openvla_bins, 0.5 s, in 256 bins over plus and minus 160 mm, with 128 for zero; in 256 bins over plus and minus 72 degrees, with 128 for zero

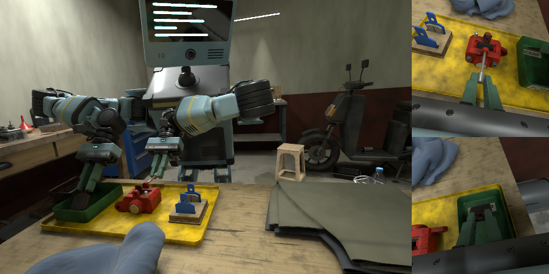R -320 132 559, -11 86 -50, -97 2 25, 17. L -146 111 624, -13 80 -58, -97 2 25, 13. Base. Camera 1097, -8 -97 -23

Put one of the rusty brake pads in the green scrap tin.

129 138 130 128 128 128 66 128 128 128 128 128 128 0 128 128 128
